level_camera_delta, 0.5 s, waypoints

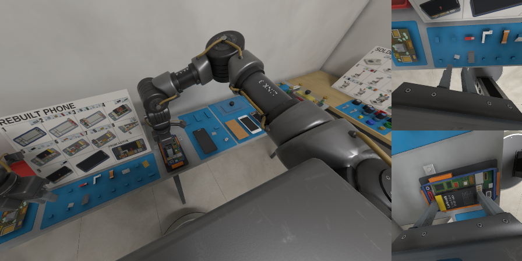R -133 517 339, 0 100 0, 42 0 -91, 92. L -472 458 100, 0 100 0, 99 0 16, 22. Base. Camera 563, 0 77 64, 100 0 0

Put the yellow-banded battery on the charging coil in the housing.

R500504499500500500496 L500500500 B500500500
